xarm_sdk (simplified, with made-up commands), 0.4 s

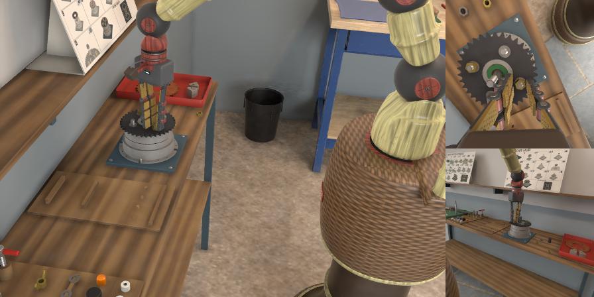R 661 22 123, 1 0 -100, -89 45 -1, 24. Base. Camera 373 1166 800, 7 -84 -54, -99 -12 6
arm.set_servo_cartesian([661.2, 22.2, 122.7, -179.6, -0.1, -116.7])
arm.set_gripper_position(157)
base.move(0.0, 0.0, 0.0)

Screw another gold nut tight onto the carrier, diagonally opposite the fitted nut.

arm.set_servo_cartesian([659.6, 22.0, 122.4, -179.4, -0.2, -67.5])
arm.set_gripper_position(156)
